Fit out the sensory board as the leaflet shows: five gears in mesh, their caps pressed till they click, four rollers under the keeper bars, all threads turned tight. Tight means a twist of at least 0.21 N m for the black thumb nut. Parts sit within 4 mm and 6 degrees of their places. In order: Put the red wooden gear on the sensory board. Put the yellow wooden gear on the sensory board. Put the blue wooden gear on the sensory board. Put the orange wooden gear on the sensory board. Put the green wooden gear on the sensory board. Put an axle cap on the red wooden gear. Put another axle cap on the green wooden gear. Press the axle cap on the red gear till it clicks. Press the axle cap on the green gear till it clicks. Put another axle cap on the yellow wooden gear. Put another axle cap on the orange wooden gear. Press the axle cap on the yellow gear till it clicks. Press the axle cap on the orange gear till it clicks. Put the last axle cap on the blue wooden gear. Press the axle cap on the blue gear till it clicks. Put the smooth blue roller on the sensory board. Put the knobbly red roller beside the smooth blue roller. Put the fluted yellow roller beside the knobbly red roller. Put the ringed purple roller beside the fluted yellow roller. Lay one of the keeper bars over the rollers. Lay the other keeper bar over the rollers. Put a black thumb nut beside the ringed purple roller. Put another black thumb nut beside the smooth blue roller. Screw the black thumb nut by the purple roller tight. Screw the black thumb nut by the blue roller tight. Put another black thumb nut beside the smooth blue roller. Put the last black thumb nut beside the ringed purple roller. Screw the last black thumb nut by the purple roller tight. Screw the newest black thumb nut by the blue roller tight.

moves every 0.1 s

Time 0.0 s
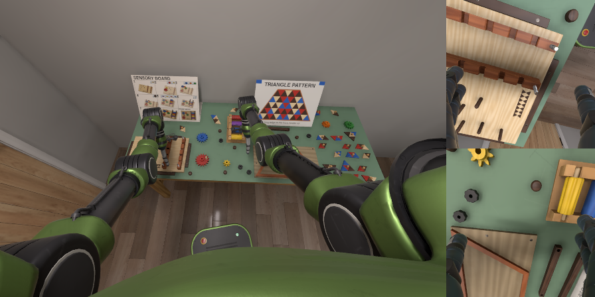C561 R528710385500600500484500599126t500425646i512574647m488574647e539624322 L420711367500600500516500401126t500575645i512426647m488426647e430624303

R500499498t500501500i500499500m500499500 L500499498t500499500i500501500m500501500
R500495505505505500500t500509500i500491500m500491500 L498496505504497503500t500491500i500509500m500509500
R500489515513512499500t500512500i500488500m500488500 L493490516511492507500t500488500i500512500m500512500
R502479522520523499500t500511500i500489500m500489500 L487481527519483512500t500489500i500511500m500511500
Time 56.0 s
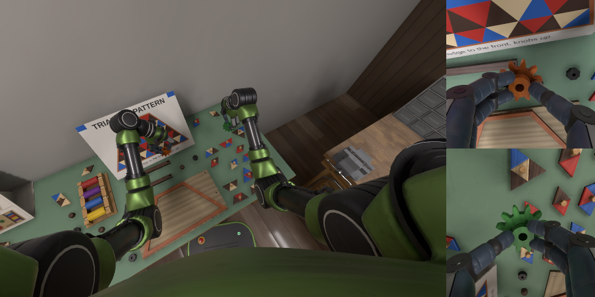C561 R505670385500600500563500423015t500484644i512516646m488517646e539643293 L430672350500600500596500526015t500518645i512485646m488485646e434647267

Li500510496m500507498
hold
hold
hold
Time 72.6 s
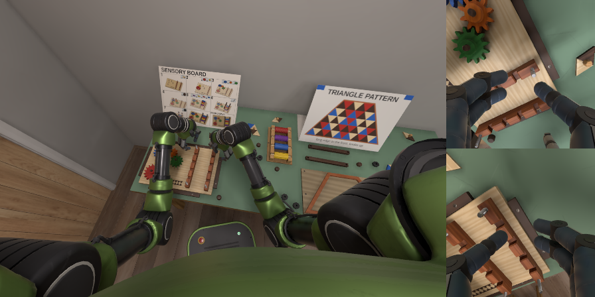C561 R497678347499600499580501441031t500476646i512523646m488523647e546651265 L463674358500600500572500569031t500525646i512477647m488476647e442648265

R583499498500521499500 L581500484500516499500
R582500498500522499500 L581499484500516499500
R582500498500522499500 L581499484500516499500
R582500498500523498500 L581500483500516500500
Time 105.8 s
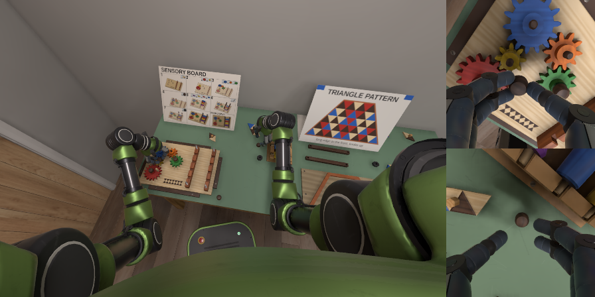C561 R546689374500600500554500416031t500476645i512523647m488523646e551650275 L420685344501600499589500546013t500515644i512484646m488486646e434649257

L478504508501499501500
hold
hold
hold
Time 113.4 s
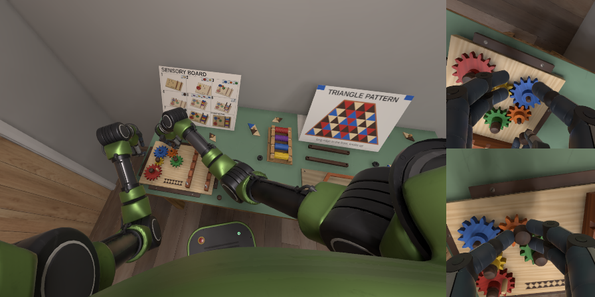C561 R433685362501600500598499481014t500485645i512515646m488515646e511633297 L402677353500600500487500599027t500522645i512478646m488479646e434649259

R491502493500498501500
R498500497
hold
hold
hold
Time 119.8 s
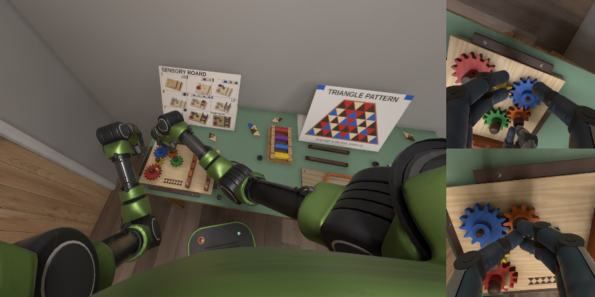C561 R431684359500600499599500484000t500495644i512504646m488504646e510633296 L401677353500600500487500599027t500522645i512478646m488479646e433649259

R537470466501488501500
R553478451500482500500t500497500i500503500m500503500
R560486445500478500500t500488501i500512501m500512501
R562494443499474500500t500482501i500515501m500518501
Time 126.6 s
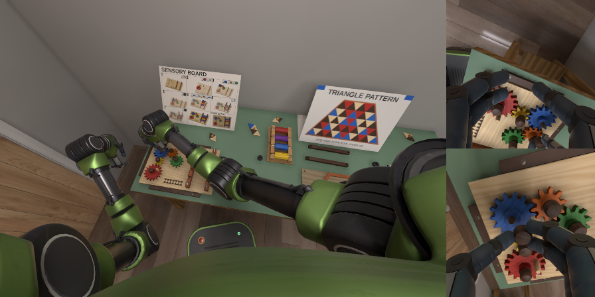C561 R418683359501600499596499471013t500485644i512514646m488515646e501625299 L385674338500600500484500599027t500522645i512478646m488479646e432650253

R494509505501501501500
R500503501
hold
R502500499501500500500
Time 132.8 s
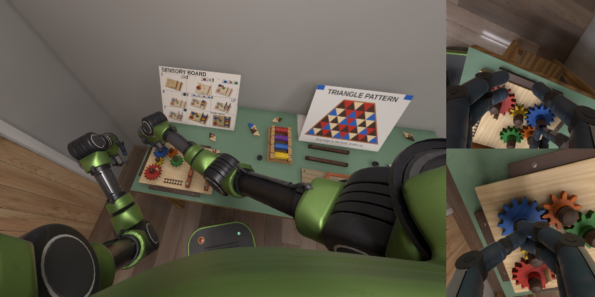C561 R415686361500600500596500471000t500498642i512504645m488504645e499623300 L386674341500600500484500599027t500522645i512478646m488479646e431649255

R530460508510505511500t500519489i500483491m500483491 L537500534500502500500
R553464506512508514500t500512493i500489494m500490494 L539502534
R570472503511509512500t500495500i500504499m500504499 L536505530501502500500
R580482499508510508500t500480504i500519502m500516502 L525506520
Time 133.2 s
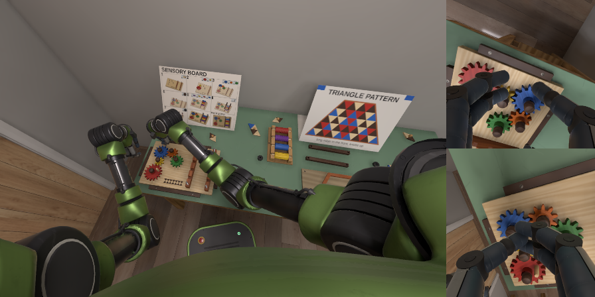C561 R429674364487598512592517465000t500499641i512503645m488504644e514637291 L398675352500600499486501599027t500522645i512478646m488479646e432649260

R583489496506511505500t500476504i500520502m500517502 L513505511501501500500
R583494493503512503500t500479504i500518503m500518503 L504502504
R583496491502513501500i500510501m500511501
R583498490500514500500i500504500m500505500
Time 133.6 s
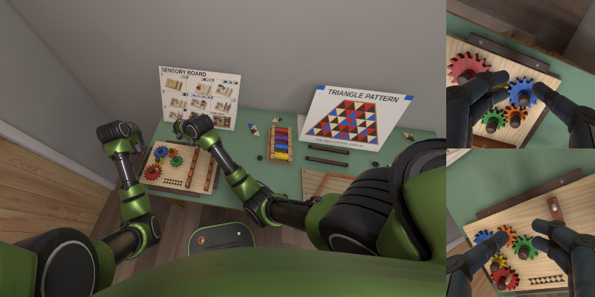C561 R456671362484597519586524454029t500476645i512523647m488522647e532647279 L401677355500600500487500599027t500522645i512478646m488479646e433648261

R583499489499514499500t500499500m500502500
R583501487498515498500
R583503486497516497500
R583504485496517497500
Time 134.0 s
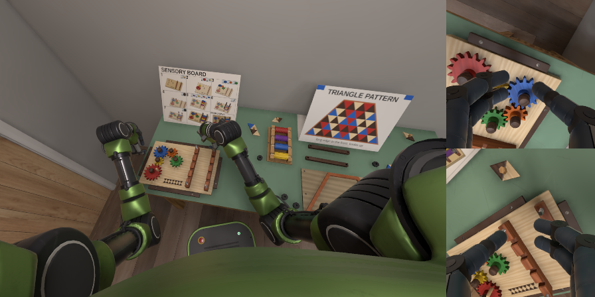C561 R483671359488597520577522440032t500475645i512524647m488524647e544651266 L401677355500600500487500599027t500522645i512478646m488479646e432648261

R582504485495518497500
R581504483494519497500
R581505482494520497500
R581505481494521497500
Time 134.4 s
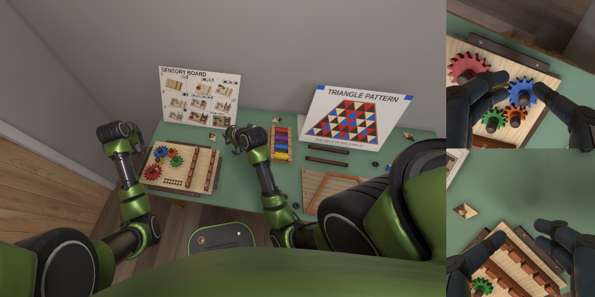C561 R510673354494599516563516424032t500475645i512524647m488524647e551651254 L401677355500600500487500599027t500522645i512478646m488479646e432648261

R581505480494522497500
R581505479493524498500
R580505477493525498500
R580504476493527499500
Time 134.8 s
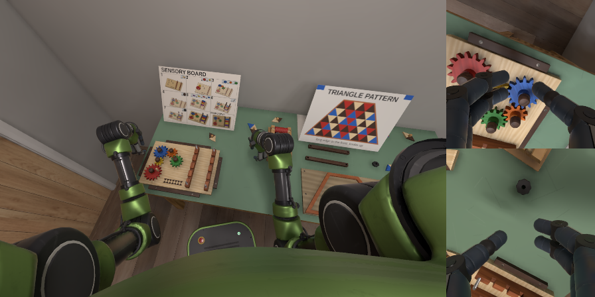C561 R537675347499600510541509409032t500475645i512524647m488524647e550650245 L401677355500600500487500599027t500522645i512478646m488479646e432648261

R580504475494528499500
R580504474494529499500
R580503474494529499500
R579503473494530500500
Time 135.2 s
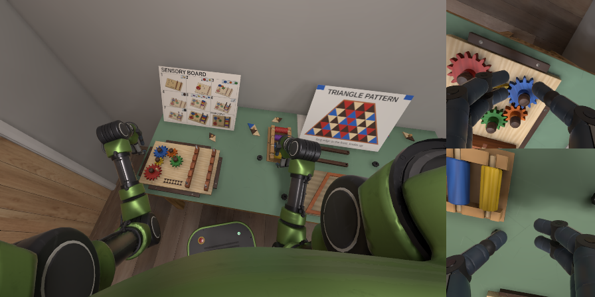C561 R564676339501600503509503400032t500475645i512524647m488524647e545650241 L401677355500600500487500599027t500522645i512478646m488479646e432648261

R579502473495530500500
R579502472495530500500
R580501472496529500500
R580501472496528500500
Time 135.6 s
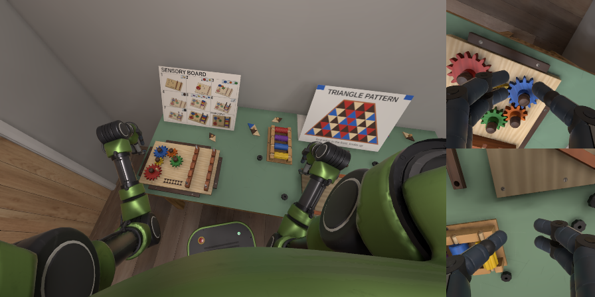C561 R590677330499600497475497403032t500475645i512524647m488524647e542650246 L401677355500600500487500599027t500522645i512478646m488479646e432648261

R580502472497527501500
R578501472497526501500
R577501473498524500500
R569500477498520500500
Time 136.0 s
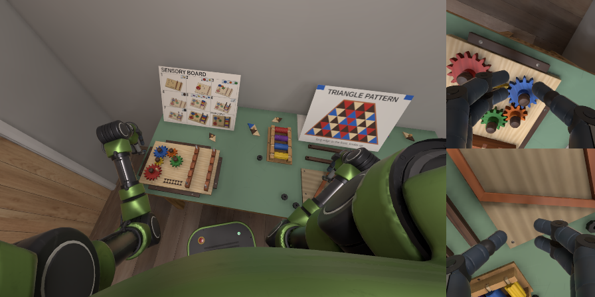C561 R616677321496600495447494415032t500475645i512524647m488524647e548651256 L401677355500600500487500599027t500522645i512478646m488479646e432648261

R558500481499515500500
R539499487499510499500
R521499492
hold
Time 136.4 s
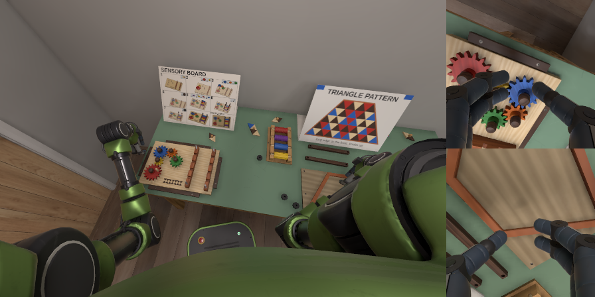C561 R632678316495600495436493424032t500475645i512524647m488524647e555651261 L400677355500600500487500599027t500522645i512478646m488479646e432648261

hold
R500499499500500500500
hold
hold
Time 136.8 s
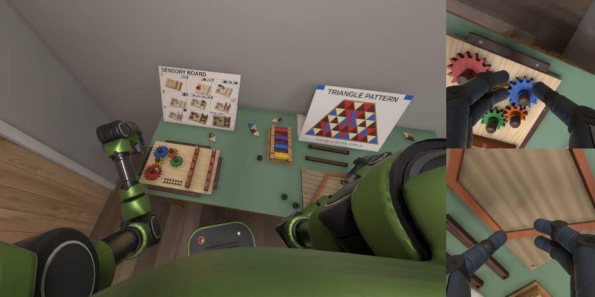C561 R632677316495600495436493424032t500475645i512524647m488524647e556651262 L401677355500600500487500599027t500522645i512478646m488479646e432648261

hold
hold
L500499498
hold
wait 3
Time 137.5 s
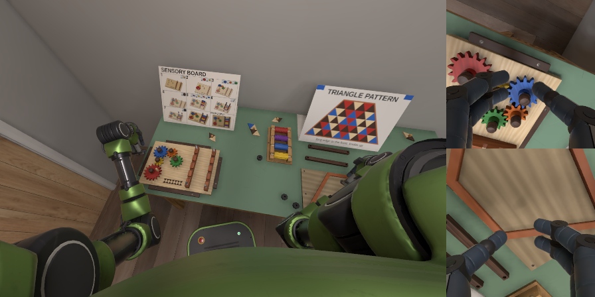C561 R632677316495600495436493424032t500475645i512524647m488524647e556651262 L401677355500600500487500599027t500522645i512478646m488479646e432648261

B500500505
B499500516
B497499531
B496498545
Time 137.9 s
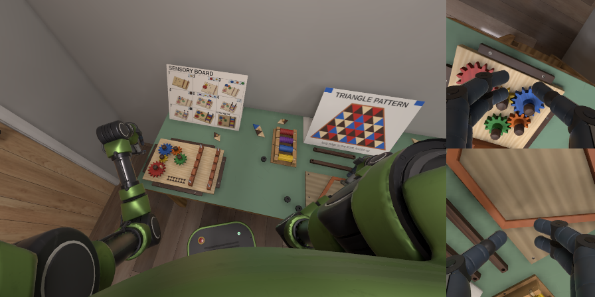C561 R632678316495600495436493424032t500475645i512524647m488524647e556651260 L401677355500600500487500599027t500522645i512478646m488479646e432648262

B495498557
B495498566
B494497573
B494497577
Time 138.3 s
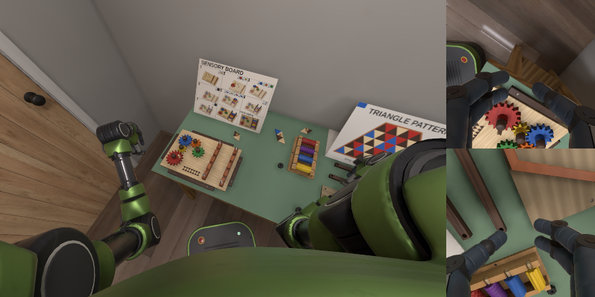C561 R632677316495600495436493424032t500475645i512524647m488524647e557651260 L401677355500600500487500599027t500522645i512478646m488479646e433648263

L500499499 B494497577
B495497574
B495498567
B496498558
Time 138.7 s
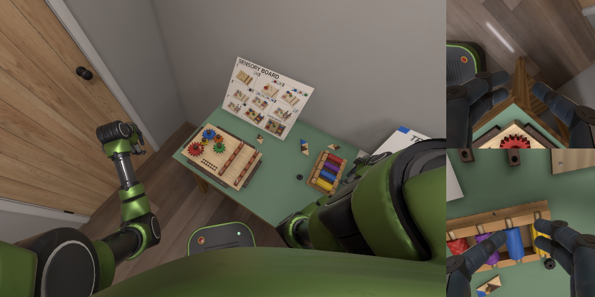C561 R632677316495600495436493424032t500475645i512524647m488524647e557651261 L401676355500600500487500599027t500522645i512478646m488479646e433648262

B496499546
B497499533
B498500517
hold
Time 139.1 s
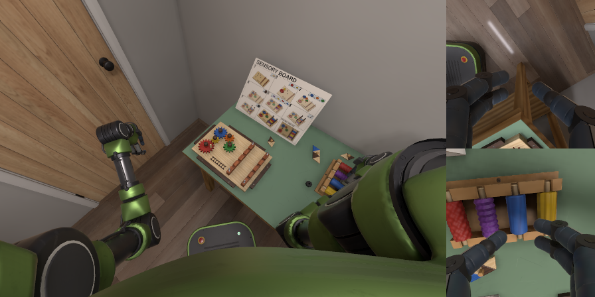C561 R632677316495600495436493424032t500475645i512524647m488524647e556651262 L401676355500600500487500599027t500522645i512478646m488479646e432648261

hold
hold
hold
hold
hold
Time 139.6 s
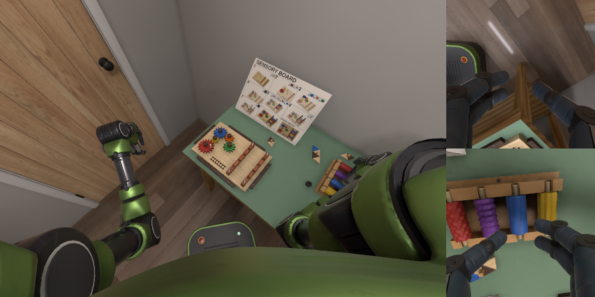C561 R632677316495600495436493424032t500475645i512524647m488524647e556651261 L401676355500600500487500599027t500522645i512478646m488479646e432648261

R500498499 L500498499
R500494499e500494500 L500494499e500494501
R500487499e500487500 L500487499e500487501
R500479499e500479500 L500480499e500479500
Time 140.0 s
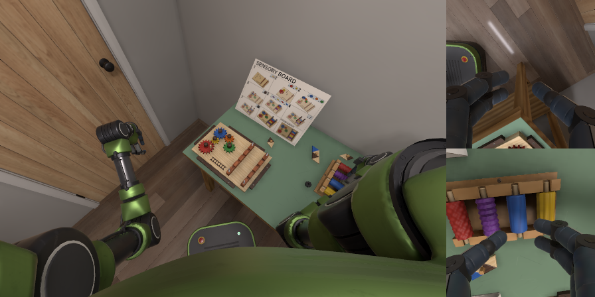C561 R632677316495600495436493424032t500475645i512524647m488524647e556652261 L401676355500600500487500599027t500522645i512478646m488479646e432649261

R500473499e500475500 L499474499e500475501
R499468499e502473501 L499468499e499473502
R499467499e502473501 L499467499e499473502
R500469499e501473501 L500469499e499473502
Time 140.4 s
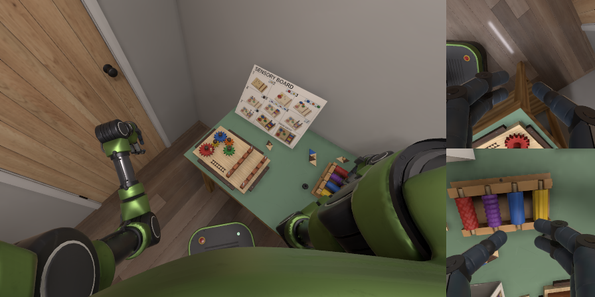C561 R632676316495600495436493424032t500475645i512524647m488524647e556652262 L401675355500600500487500599027t500522645i512478646m488479646e432649261

R500472499e501473501 L500472499e500473501
R500473499e500473500 L500473499e500473500
R500473499e500473500 L500473499e500473500
R499472499e500473500 L500472499e500473500
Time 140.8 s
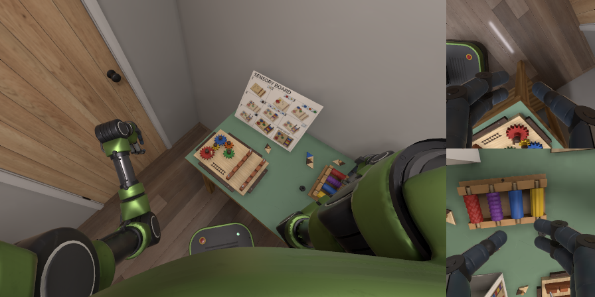C561 R632676316495600495436493424032t500475645i512524647m488524647e557652262 L401675355500600500487500599027t500522645i512478646m488479646e432649261

R499473499e500473500 L500474499e500473500
R499473499e500473500 L500474499e500473500
R500472499e500473500 L500473499e500473500
R500472499e500473500 L500472498e500473500
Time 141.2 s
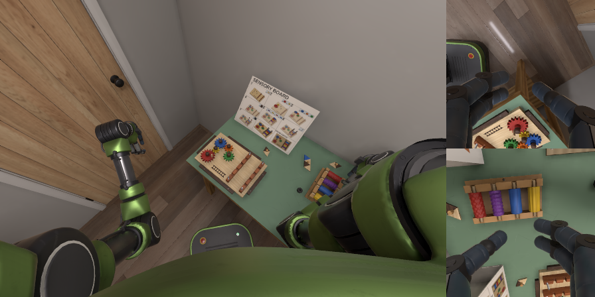C561 R632676316495600495436493424032t500475645i512524647m488524647e556652262 L401675355500600500487500599027t500522645i512478646m488479646e432649261

R500472499e500473500 L499472498e500473501
R500473499e500473500 L499473499e500473500
R500473499e500473500 L499473499e500473501
R500473499e500473500 L500473499e500473501
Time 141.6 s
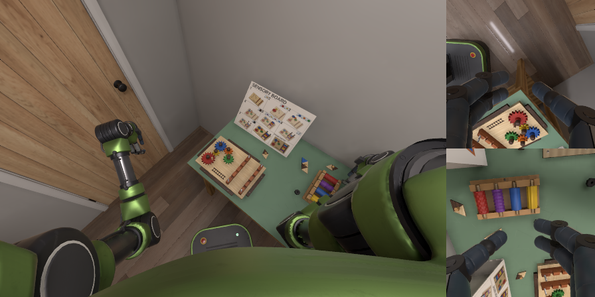C561 R632676316495600495436493424032t500475645i512524647m488524647e557652262 L401675355500600500487500599027t500522645i512478646m488479646e432649261

R500475499e499473500 L500475499e500473500
R500480498e498474499 L500480499e501475499
R499488498e498482499 L500488499e500482499
hold
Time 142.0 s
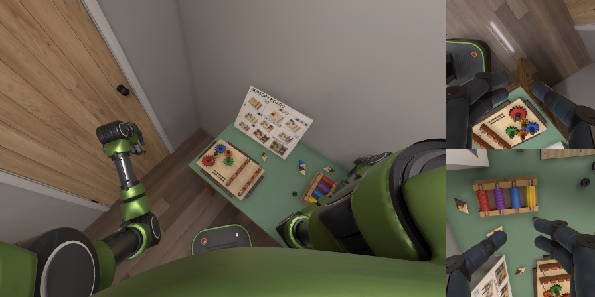C561 R632678316495600495436493424032t500475645i512524647m488524647e556651262 L401677355500600500487500599027t500522645i512478646m488479646e432649261

hold
hold
R500512499 L499510499
R500528499 L500524498
R500549498 L500543497
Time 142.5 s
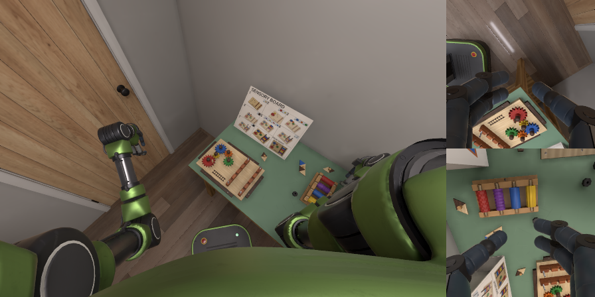C561 R632681316495600495436493424032t500475645i512524647m488524647e555651261 L401680355500600500487500599027t500522645i512478646m488479646e432649260

R500563498 L500555497
R500572498 L500564497
R499576499 L500568497
R499575499 L501567497
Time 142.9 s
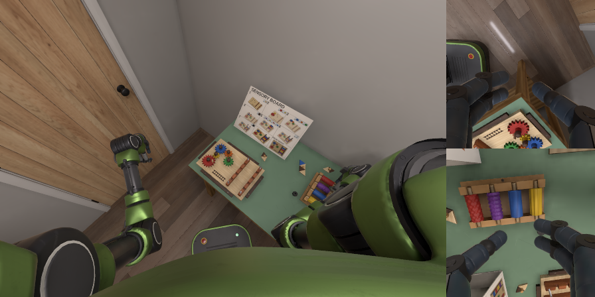C561 R633704316495600494436492424032t500475645i512524647m488524647e552651259 L401700355500600500487500599027t500522645i512478646m488478646e434649257

R499572499 L501563497
R500561498 L501553497
R500549498 L500542497
R500530499 L500526498
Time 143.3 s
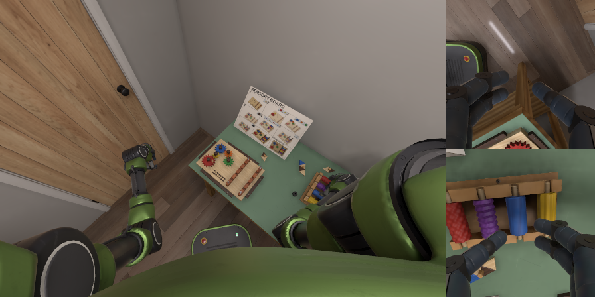C561 R632726316495600494436492424032t500475645i512524647m488524647e553651260 L401720354500600500487500599027t500522645i512478646m488478646e434649257

hold
hold
hold
hold
hold
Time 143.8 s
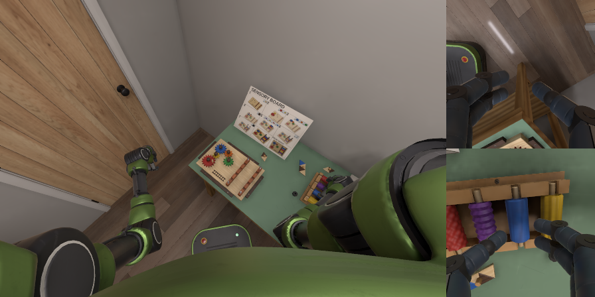C561 R632730316495600495436493424032t500475645i512524647m488524647e554651260 L401723354500600500487500599027t500522645i512478646m488478646e434649257

hold
R499499499
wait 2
R500511499500500499500
R501523499
R501530499
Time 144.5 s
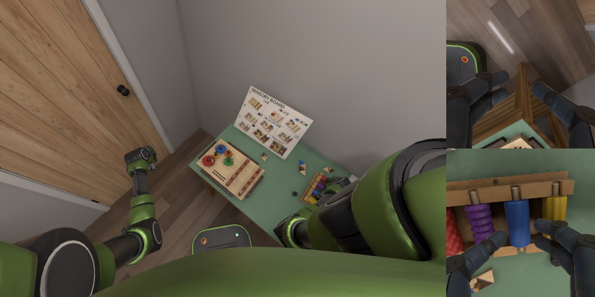C561 R633734316496600495436493424032t500475645i512524647m488524647e554651260 L401723354500600500487500599027t500522645i512478646m488478646e434649257

R501528499
R500522498
R500516498
hold
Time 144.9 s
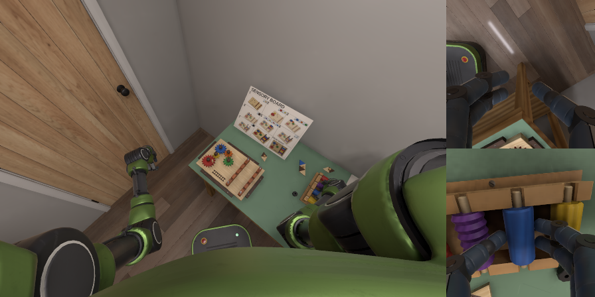C561 R633742316496600495436493424032t500475645i512524647m488524647e557651262 L401723354500600500487500599027t500522645i512478646m488478646e433649257

R499503499
hold
Ri500496500m500497500
Rt500507498i500494498m500494498
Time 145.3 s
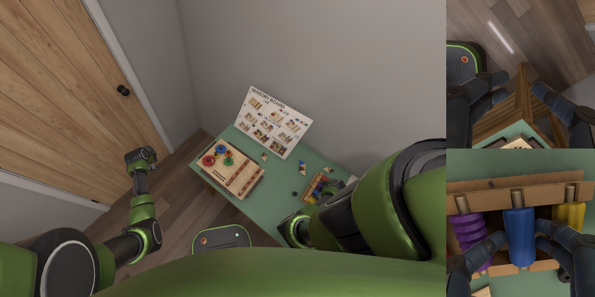C561 R633742316496600495436494424031t500476645i512523647m488523647e557651262 L401723354500600500487500599027t500522645i512478646m488478646e434649257

Rt500516495i500488496m500487496
Rt500521491i500484494m500484494
Rt500520492i500486495m500486495
R500495499t500518493m500485495
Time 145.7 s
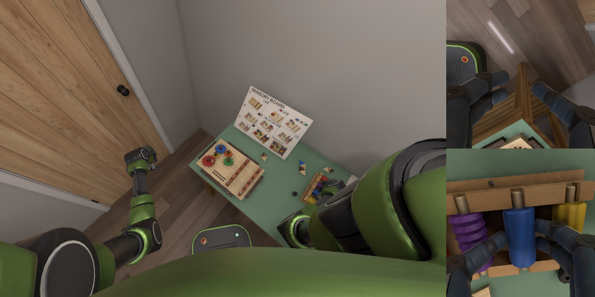C561 R633742316496600495436493424027t500478644i512522646m488522646e557651262 L401723354500600500487500599027t500522645i512478646m488478646e433649257

R500489499
R500478499t500517494
R500469499
R499464499
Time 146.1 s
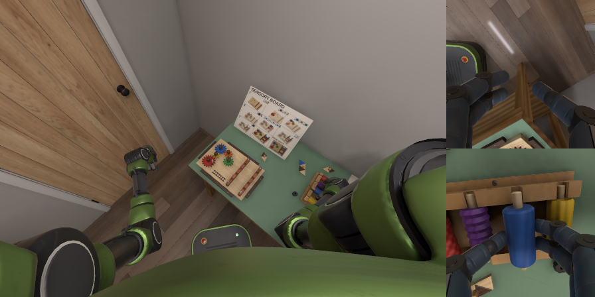C561 R633735316496600495436493424027t500478644i512522646m488522646e555651261 L401723354500600500487500599027t500522645i512478646m488478646e434649257

R499465499
R499475499
hold
hold
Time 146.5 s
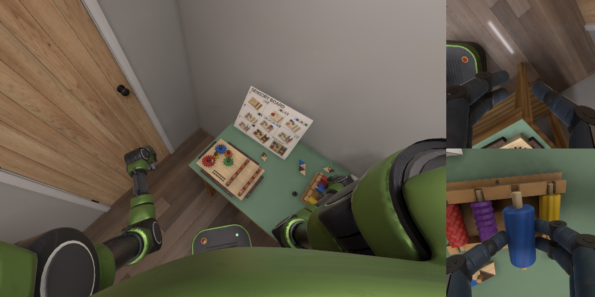C561 R632728316496600495436493424027t500478644i512522646m488522646e553651259 L401723354500600500487500599027t500522645i512478646m488478646e434649257

hold
hold
R491488503499492501500
R480478507499482501500
R462473515497468502500
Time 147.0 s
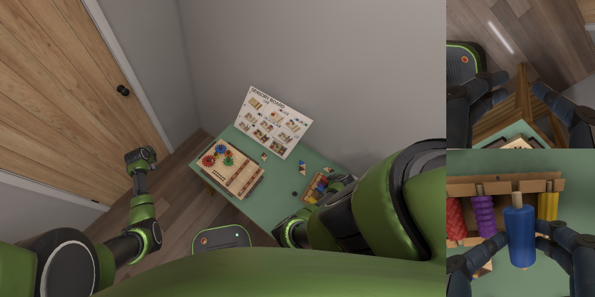C561 R630725317496600493442492419027t500478644i512522646m488522646e551651259 L401723354500600500487500599027t500522645i512478646m488478646e433649257

R448478520496457502500
R440484524494448502500
R439490524494444502500
R442494524494442501500
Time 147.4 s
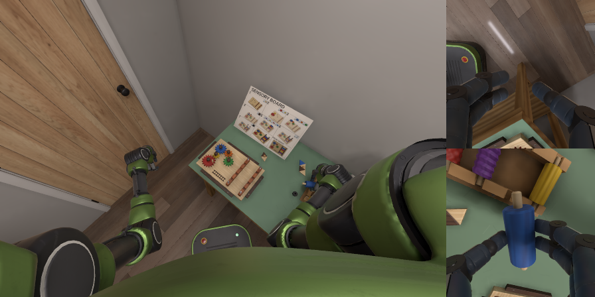C561 R612718324500599486492486401027t500478644i512522646m488522646e548651256 L401723354500600500487500599027t500522645i512478646m488478646e434649257

R444497522494442501500
R446498521494442499500
R447499520494442498500
R448499519495442497500
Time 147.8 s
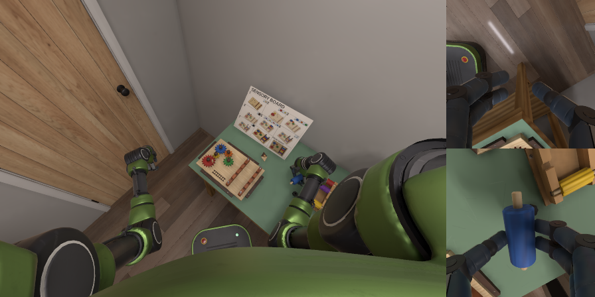C561 R594718331514598482555478420027t500478644i512522646m488522646e548651255 L401723354500600500487500599027t500522645i512478646m488478646e434649257

R448500518496442497500
R448500518497442496500
R448501519497442495500
R447501519498442495500
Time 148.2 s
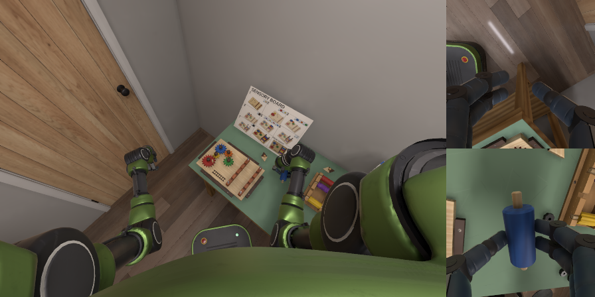C561 R577718338528596492592471473027t500478644i512522646m488522646e549651256 L401723354500600500487500599027t500522645i512478646m488478646e434649257

R445502520499442495500
R442503520501442495500
R440506521502443495500
R438512522503446495500
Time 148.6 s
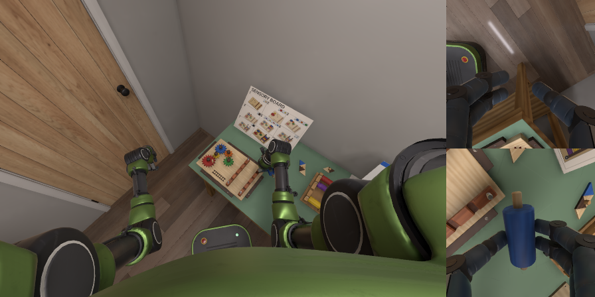C561 R558719346533593514586464536027t500478644i512522646m488522646e550651258 L401723354500600500487500599027t500522645i512478646m488478646e434649257

R440519522503452496500
R451526518502466498500
R466529512501481499500
R482522506
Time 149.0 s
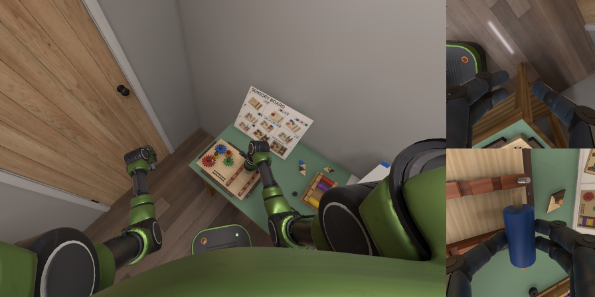C561 R540727353527591530560459569027t500478644i512522646m488522646e549651264 L401723354500600500487500599027t500522645i512478646m488478646e434649257

hold
hold
hold
hold
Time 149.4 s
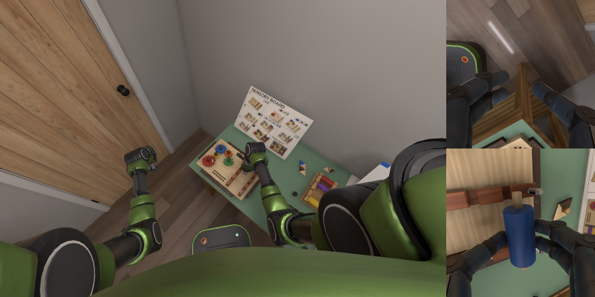C561 R538730354527591531559459570027t500478644i512522646m488522646e548651266 L401723354500600500487500599027t500522645i512478646m488478646e434649257

hold
R500506500
R500512501500499500500
R500517501
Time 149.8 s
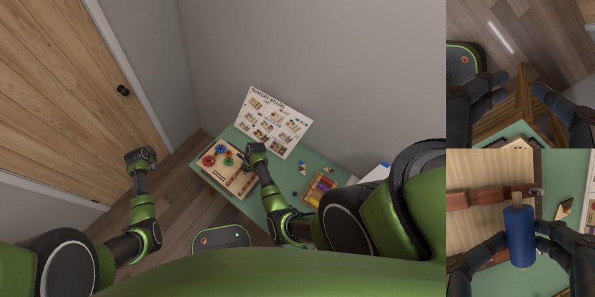C561 R538731354526591531559459570027t500478644i512522646m488522646e548651266 L401723354500600500487500599027t500522645i512478646m488478646e434649257

R500518500
R500515499
R500511499
R500510499
